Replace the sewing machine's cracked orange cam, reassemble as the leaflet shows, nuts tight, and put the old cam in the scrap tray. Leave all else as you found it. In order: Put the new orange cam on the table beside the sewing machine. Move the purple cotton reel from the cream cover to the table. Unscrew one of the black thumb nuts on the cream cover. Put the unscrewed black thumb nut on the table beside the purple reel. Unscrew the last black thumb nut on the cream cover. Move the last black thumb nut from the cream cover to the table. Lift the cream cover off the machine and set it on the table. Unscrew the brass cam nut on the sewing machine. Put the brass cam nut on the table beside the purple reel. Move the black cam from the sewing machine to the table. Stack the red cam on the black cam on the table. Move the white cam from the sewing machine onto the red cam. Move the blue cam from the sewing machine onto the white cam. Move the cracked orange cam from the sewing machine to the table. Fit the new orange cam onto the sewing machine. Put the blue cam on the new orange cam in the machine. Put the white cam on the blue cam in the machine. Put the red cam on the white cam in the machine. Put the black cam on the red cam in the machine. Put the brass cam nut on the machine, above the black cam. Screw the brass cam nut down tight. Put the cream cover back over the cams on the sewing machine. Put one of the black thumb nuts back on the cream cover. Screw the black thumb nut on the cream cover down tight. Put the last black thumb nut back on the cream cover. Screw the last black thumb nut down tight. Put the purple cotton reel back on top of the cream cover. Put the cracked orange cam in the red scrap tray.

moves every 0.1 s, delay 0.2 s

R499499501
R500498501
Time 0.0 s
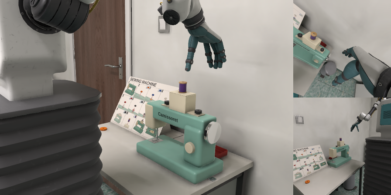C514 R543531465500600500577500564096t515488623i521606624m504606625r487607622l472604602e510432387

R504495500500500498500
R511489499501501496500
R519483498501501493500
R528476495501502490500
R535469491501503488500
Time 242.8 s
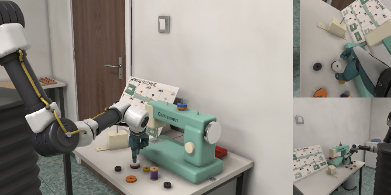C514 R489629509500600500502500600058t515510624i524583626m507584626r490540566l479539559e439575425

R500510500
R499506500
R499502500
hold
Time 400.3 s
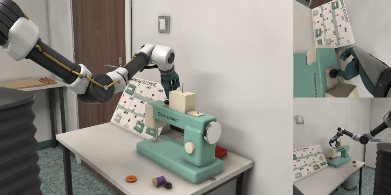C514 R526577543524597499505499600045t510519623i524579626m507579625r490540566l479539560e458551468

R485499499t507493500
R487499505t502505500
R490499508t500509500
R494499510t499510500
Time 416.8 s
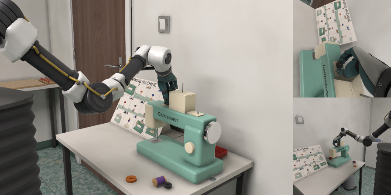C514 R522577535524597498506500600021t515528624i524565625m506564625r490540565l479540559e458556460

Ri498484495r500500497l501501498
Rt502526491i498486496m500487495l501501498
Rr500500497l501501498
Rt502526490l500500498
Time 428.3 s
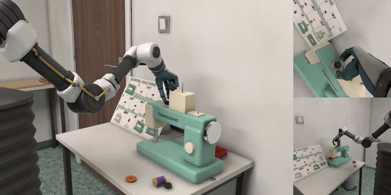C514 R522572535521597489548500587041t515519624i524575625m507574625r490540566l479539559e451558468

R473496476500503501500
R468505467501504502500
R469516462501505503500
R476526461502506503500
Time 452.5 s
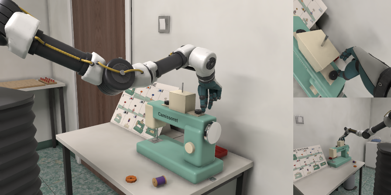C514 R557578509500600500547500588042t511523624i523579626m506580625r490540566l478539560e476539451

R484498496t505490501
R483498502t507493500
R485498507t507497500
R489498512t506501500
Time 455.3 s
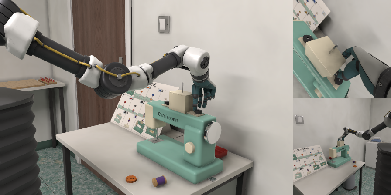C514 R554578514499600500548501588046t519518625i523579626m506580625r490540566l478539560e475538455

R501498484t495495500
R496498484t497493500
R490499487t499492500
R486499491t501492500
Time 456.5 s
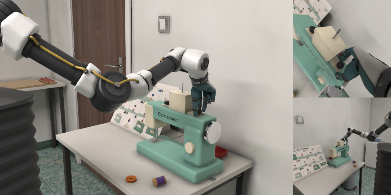C514 R549578502500600500547500588052t515513624i523579626m506580625r490540566l478539560e474546437

R498498500
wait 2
Rt499505500i500495500m501495500
hold
Ri500494500m500495500
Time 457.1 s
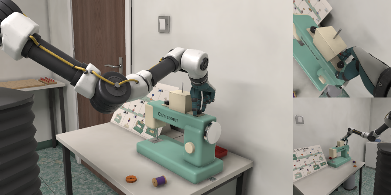C514 R549578502500600500547500588049t515515624i523578626m506579625r490540566l478539560e474546436

Rt500504500i500494500m500495500
Rt500504500i500494500m500495500
Ri500499500m500495500
Rt500504500m500495500
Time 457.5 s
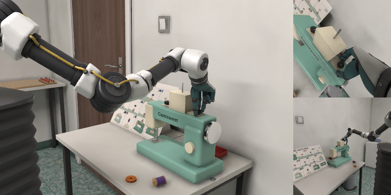C514 R549578502500600500547500588036t515520624i523571626m506572625r490540566l478539560e474546436

Rt500504500m500495500
Rt500504500m500495500
Rt500504500m500495500
Rt500504500m500499500
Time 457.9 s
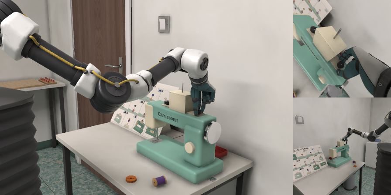C514 R549578502500600500547500588029t515525624i523572626m506567626r490540566l478539560e474546436

Rt500504500
Rt500499500i500498499m500498499
Rt501513496i499491498m499491497r500500499l501500499
Rt503527490i499485496m499484493r500500497l501500497
Rt504536484i498482495m499480491
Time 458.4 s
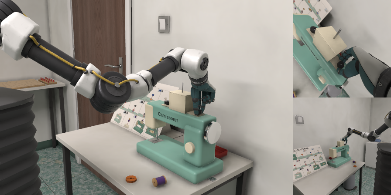C514 R549578502500600500547500588024t515528624i523569625m506566626r490540566l479539559e474546436

Rr500500497
Rt505535484m499480491r500500497l500500498
Ri498486495l501500498
Rr500500497l501501498
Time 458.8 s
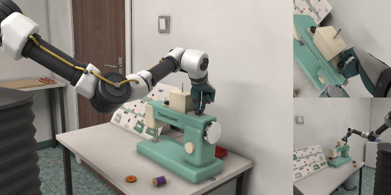C514 R549578502500600500547500588019t515531623i523565624m506564625r490540562l479539557e474546436

Ri498485495r500500497l500501498
hold
Rt503534484r500501498l500500498
hold
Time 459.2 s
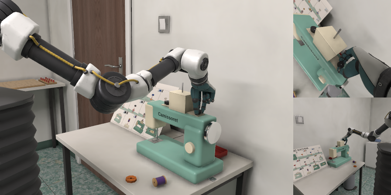C514 R549578502500600500547500588018t516531624i523565624m504564625r490540559l479540554e474546436

R499497501r500501498l500501498
hold
hold
R498497501500502499500t503535484r499502499l500501499
R498497501500506499500
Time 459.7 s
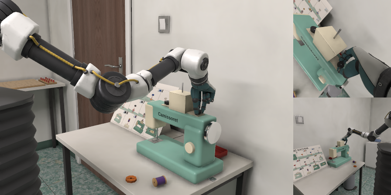C514 R549578502499600500547501588018t516531624i523565624m504563625r490541557l478541551e474546437

R499497501501512500500
R499497501501517500500
R499497501500521500500
R499497501500524500500
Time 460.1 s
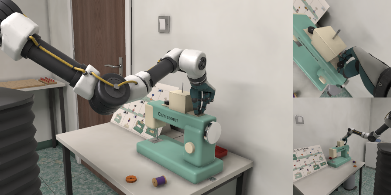C514 R549578502500600500557500582019t515530624i523565624m504563625r490543556l478542551e473548436

R499497501500526500500
R499497501500526499500
R499497501500523499500
R499496500500520499500
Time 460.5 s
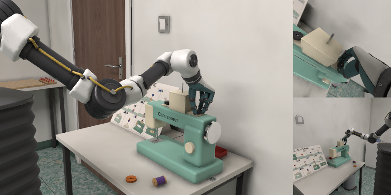C514 R549578502499600500581501559019t514530624i523565624m504564625r490543556l478542551e469552440

R499496500500515500500
R500497500500510500500
hold
R499496499
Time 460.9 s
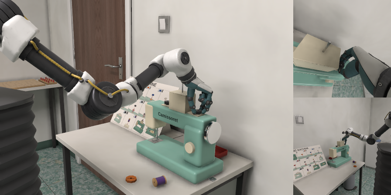C514 R549578503499600500593500537019t512530624i523564624m504564626r490543556l478542551e467553444

hold
hold
R499497499500504500500
R499497499500508500500
R499497499499513500500
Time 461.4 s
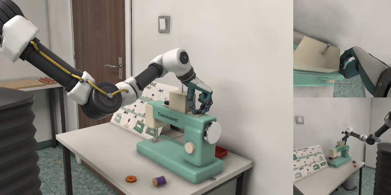C514 R549578503500600501594500534019t511530624i523564624m504564626r490543556l478542551e467554445

R499497500499516499500t509535484m501480490
R499497500500514499500
R499497500500510500500
R498497501500505500500
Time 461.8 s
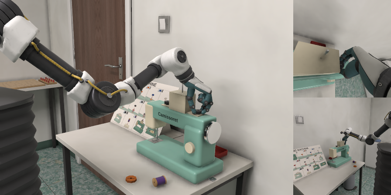C514 R549578502500600500599500517018t510531623i523564624m506563625r490543556l478542551e465554450

Rt511535484m498482491
hold
Rt512535484m498481491
hold
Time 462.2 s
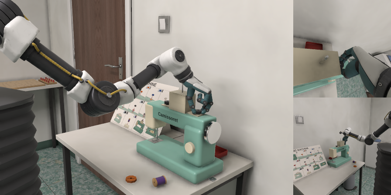C514 R549578502500600500599500510018t511530623i523564624m509564625r490543556l478542551e464554451

Rt507519494i499493498m498490496
Rt499500500i499500500m499500500
Rt499498500i500502500m500502500
R498497501t500496500i500504500m501504500
Rt502489499i500511500m500510499r500499502l500499501
Rt505488500i500512501m499511499r501497503l501497503
Rt504492501i500506501m499508500r500498506l500499504
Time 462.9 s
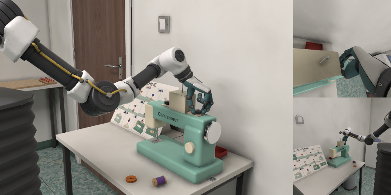C514 R549578503500600500599500510026t509527624i523567624m508568626r490543556l478542551e465554451

Rt503498501m499502500r500499504l500499503
Rr500500503l501499506
Rr500500502
Rt501501500r500500502
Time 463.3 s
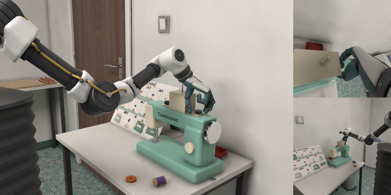C514 R549578503500600500599500510044t514517624i523576625m507576625r490540561l478540555e465554451

Rr500500502
R499495499r500500502
R499490499r500500502
R498484499500498500500r500500502
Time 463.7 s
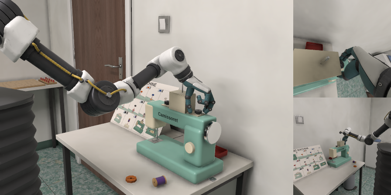C514 R549577502500600500599500510043t515518624i523575625m507576625r490540564l479539559e465554451

R497481499500495500500
R496482498500492500500
R496487497500490500500
R496492497500489500500
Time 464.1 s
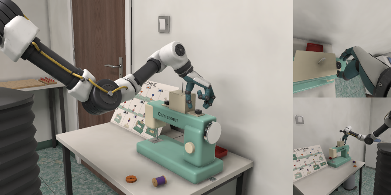C514 R548571502500600500598500518042t515518624i523575625m507576625r490540566l479539559e466552450

R496492497500489500500
R496493498500490500500
R496494498500492500500
R497496499501495500500
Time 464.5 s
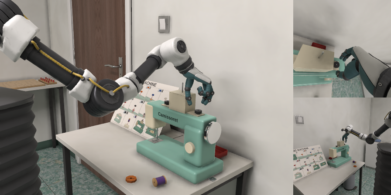C514 R547569501500600500595500532042t515518624i523575625m507576625r490540566l479539559e468552444

hold
hold
hold
Rt500497501i499505501m499495498
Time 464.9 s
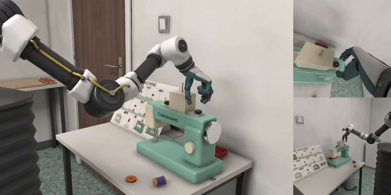C514 R547568501500600500593500536042t515518624i523575625m507576625r490540566l479539559e469551442

Rt500488502i497514502m498480487
Rt500477500i494524500m499473471
Rt501475498i494524497m501475456
Rt501481497i495516496m502486467
Rt500490498m501495483
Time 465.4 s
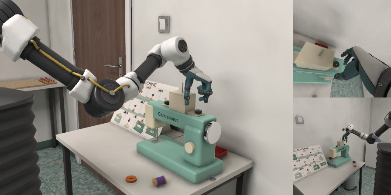C514 R547568501500600500593500536064t515494625i517601625m506545587r490540566l479539559e469551442

Rm500499494
Rm500500495
R498498499t500505502i499494501m500501496
R494498496499499500500t500511501i499488501
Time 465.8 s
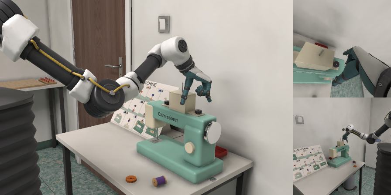C514 R547568501500600500593500536070t515488623i516603625m506543576r490540566l479539559e469551442

R489498490498497500500t500511501i500489500
R480500481497493499500t500512500i500494499
R473502473496489498500i500493499
R469505472495485498500i500489500
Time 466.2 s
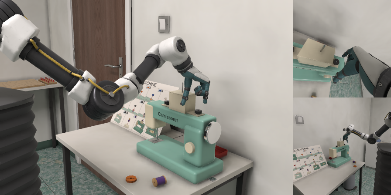C514 R542569495501600497591500542049t515502627i515590626m506544574r490540566l479539559e469553435

R469508475493483498500t500503498i500489500
R472512481493482498500t500510500i500495500
R475516486493481497500t500512500i500495500
R479519490494481497500t500501500i500498500
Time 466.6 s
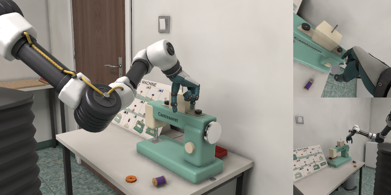C514 R532572486506599490580501560039t515507624i515579626m506544574r490540566l479539559e470548410

R482520493494482497500t500507499i501487498m500500499r500500499l500500499
R485521496495482496500t500503500i500499500m499500500r499500500l500501500
R487522497495482495500m500500501r500500501
R488521498495482494500t500502500m500500501r500500501l500500501
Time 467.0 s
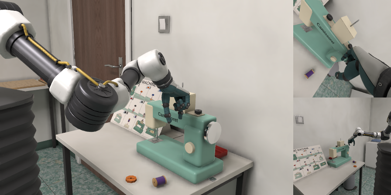C514 R524581482516597484561503579026t515516624i516571625m506544574r490540565l479539559e468543398

R489521498495482494500
R490521498496482494500
R490521498496482494500
R490522499497481494500
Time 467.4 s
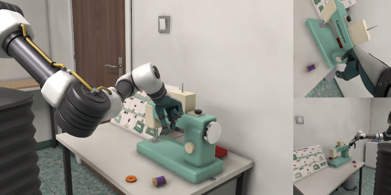C514 R521590481529594483539505592027t515518624i515576626m506544575r490540566l479539560e464545394

R491521499497481493500
R492521498498482493500
R491521497498482493500
R491521497498482493500
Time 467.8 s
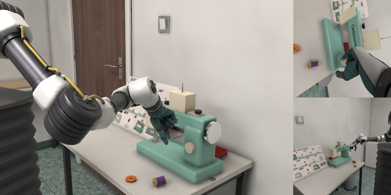C514 R518600480542590488514506599027t515518624i515576626m506544575r490540566l479539560e459549391

R491522497499481493500
R492523496500481493500
R492524495500482492500
R492525494500482492500
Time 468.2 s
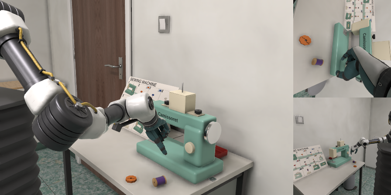C514 R515609479552585500487508599027t515518624i515576626m506544575r490540566l479539560e455550388

R491526493501482493500
R492527493501483494500
R493527494501484494500
R495522496501488495500
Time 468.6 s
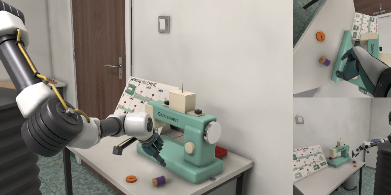C514 R512620476559579515464510593027t515518624i515576626m506544575r490540566l479539560e451553386

R497514498501493497500
R499507500500496499500
hold
hold
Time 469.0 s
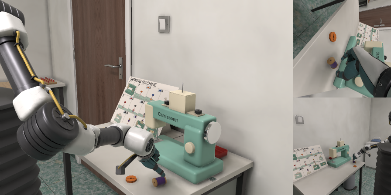C514 R511628475561576523453510588027t515518624i515576626m506544575r490540566l479539560e449555387

hold
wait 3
R500499502
hold
R499499501
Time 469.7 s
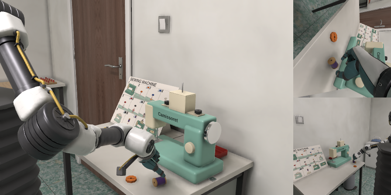C514 R511628476560576523453511588027t515518624i515576626m506544575r490540566l479539560e449555387

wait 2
R499503501
R499509500
R499515500
R499516501
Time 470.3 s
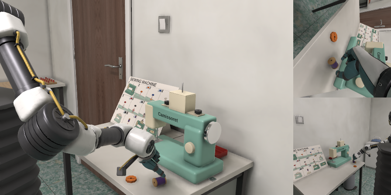C514 R511629476560576523453511588027t515518624i515576626m506544575r490540566l479539560e448556388

R499513501
R499508501
R499503501
hold
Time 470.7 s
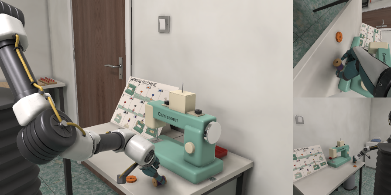C514 R511636476560576523453511588027t515518624i515576626m506544575r490540566l479539560e446560392

hold
Rt500505500i500495500
hold
Ri500494500
Rt500504500i500494500
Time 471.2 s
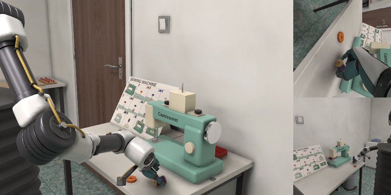C514 R511636476560576523453511588024t515520624i515574626m506544575r490540566l479539560e446560392

Ri500494500
Rt500503500i500494500
Rt500504500i500494500
Rt500499500i500498499
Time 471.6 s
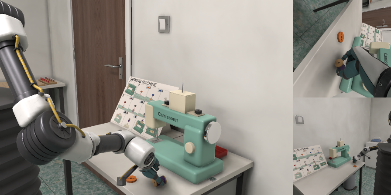C514 R511636476560576523453511588016t515524624i515567626m506544575r490540566l479539560e446560392

Rt500505499i501494498m500500499r500500499l500500499
Rt500511497i501489496m500500497r500500497l501500497
Rt501516496i502487496
Rm500500497r500500497
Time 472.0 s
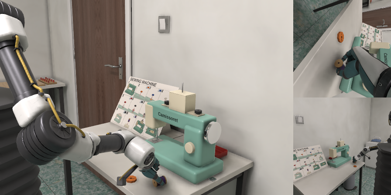C514 R511636476560576523453511588015t515524624i516564625m506544574r490540566l479539559e446560392

Ri502487497m500500497r500500497l501500497
Rm500500497r500500497
Rt501513497i501486496m500500497r500500497
Rm500500497r500500497l500500498
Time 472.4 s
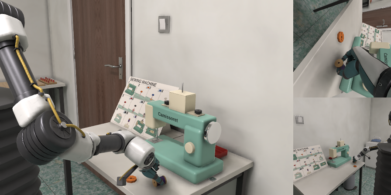C514 R511636476560576523453511588013t515526624i516564625m506544570r490540562l479539556e446560392

R499496501
R498492501m500500497r500501497l500501498
R496488504
R492485510m500500497l500501499
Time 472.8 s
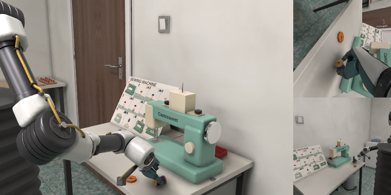C514 R511635476560576523453511588013t515526624i515564625m506544567r490540559l479539553e446560391

R490486512
R490490511m500501498r499501499l500501499
R494494508
R497496504
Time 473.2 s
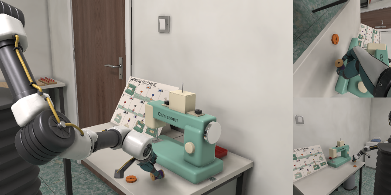C514 R508631479560576523453511588013t515526624i515564625m507544564r490540557l479540552e445560391

Rr500502499l500501499
hold
hold
R499495501
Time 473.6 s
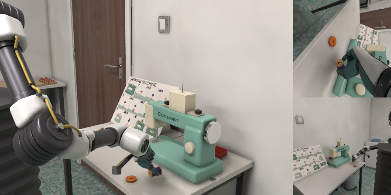C514 R507630480560576523453511588014t515526624i515564625m507545563r490542556l478542551e444561391

R499490501
R500484502499502502500
R502480504498505505500
R505471508497509508500
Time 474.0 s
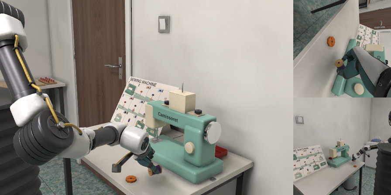C514 R507626480560577522454511588014t515526624i515564625m507545563r490543556l478542551e446559389

R508465511496512510500
R509463512496514512500
R510464512497514514500
R510466512497514514500
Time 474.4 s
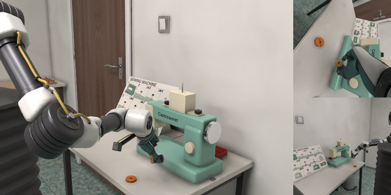C514 R510614484551586510467509594014t515526624i515564625m507545563r490543556l478542551e453554391

R509468511497515514500
R508470510498515515500
R508471509499514515500
R509471509500514514500
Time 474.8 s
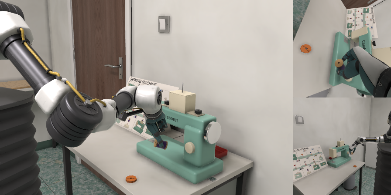C514 R513601487533595497485508599014t515526624i515564625m507545563r490543556l478542551e462550397

R509472508501514514500
R508473508501515514500
R508473507502515514500
R508473507503514514500
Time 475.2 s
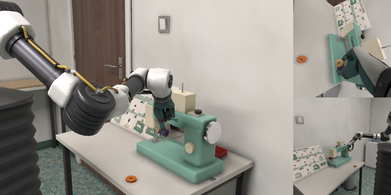C514 R516590491511599493505506600014t515526624i515564625m507545563r490543556l478542551e469545403

R508473507503514514500
R508474507504514514500
R508474507505514514500
R508475507505514513500
